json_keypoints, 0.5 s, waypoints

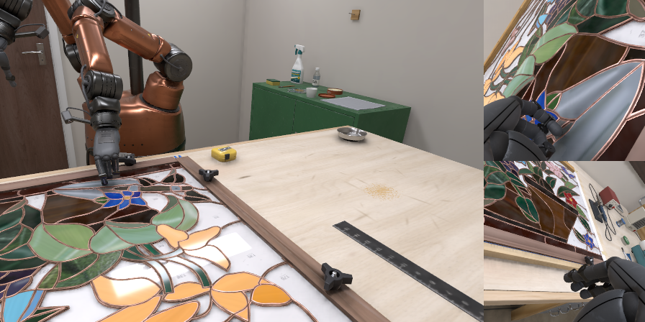R 534 -59 184, 0 0 -100, 100 0 0, 81, tips 13 -10 103, 18 89 104, 3 90 105, -11 90 102. L 588 247 9, -3 -2 -100, -84 -54 3, 26, tips 13 -13 91, 13 -66 92, 5 -37 62, -9 -34 55. Camera 1188 677 351, -91 -18 -38, -22 97 6
{"right": {"points": [534.5, -58.9, 303.7, 484.1, -58.9, 183.7, 584.7, -58.8, 183.7], "thumb": [12.5, -10.3, 103.3], "index": [17.8, 89.0, 104.3], "middle": [3.3, 89.6, 105.3], "ring": [-10.6, 89.9, 102.2]}, "left": {"points": [591.8, 248.9, 129.1, 569.0, 234.4, 9.9, 607.6, 259.3, 8.4], "thumb": [13.0, -12.6, 91.2], "index": [13.2, -65.6, 91.6], "middle": [5.0, -36.8, 61.5], "ring": [-8.6, -33.7, 54.7]}}

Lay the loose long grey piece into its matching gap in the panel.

{"right": {"points": [533.9, -57.6, 303.9, 483.6, -57.7, 183.9, 584.2, -57.6, 183.9]}, "left": {"points": [578.8, 269.0, 121.9, 553.0, 251.8, 3.7, 592.3, 277.1, 0.7], "thumb": [13.0, -12.8, 91.2], "index": [12.6, -65.2, 91.4], "middle": [5.0, -36.9, 61.8], "ring": [-8.7, -33.7, 55.7]}}
